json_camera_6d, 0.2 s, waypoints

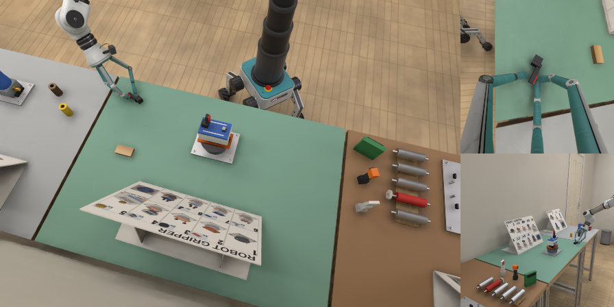R -392 -219 1020, 38 69 61, -71 64 -29, 15, tips 0 -31 200, 6 2 199, -4 2 199. Base. Camera 875, 2 -39 -92
{"arm": {"position": [-0.392, -0.219, 1.020], "rotation": [0.597, 0.323, -0.735, -0.707, 0.645, -0.291], "gripper": 0.015, "thumb": [0.000, -0.031, 0.200], "index": [0.006, 0.002, 0.199], "middle": [-0.004, 0.002, 0.199]}, "base": [0.000, 0.000, 0.000]}

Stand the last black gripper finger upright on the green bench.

{"arm": {"position": [-0.392, -0.219, 1.020], "rotation": [0.597, 0.323, -0.735, -0.707, 0.645, -0.291], "gripper": 0.012, "thumb": [0.000, -0.031, 0.200], "index": [0.004, 0.002, 0.198], "middle": [-0.003, 0.001, 0.198]}, "base": [0.000, 0.000, 0.000]}
